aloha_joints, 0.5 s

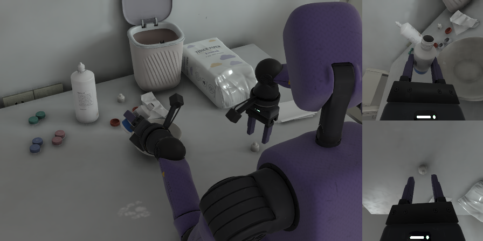R joints 89 39 -84 84 -99 85 -63, 448 -152 49, 5 4 -100, 95 30 6, 36. L joints 34 -2 -9 91 -18 -36 146, 571 121 102, 99 4 -16, -10 -61 -79, 34. Torso joints 240. Camera -421 502 866, 72 -37 -59, -46 -89 0
[0.588, -0.039, -0.154, 1.580, -0.322, -0.627, 2.545, 0.50, 1.551, 0.689, -1.458, 1.470, -1.720, 1.489, -1.103, 0.53, 0.240]

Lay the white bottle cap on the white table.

[0.576, -0.026, -0.174, 1.525, -0.520, -0.535, 2.460, 0.44, 1.515, 1.050, -1.327, 1.863, -1.722, 1.255, -1.073, 0.53, 0.240]
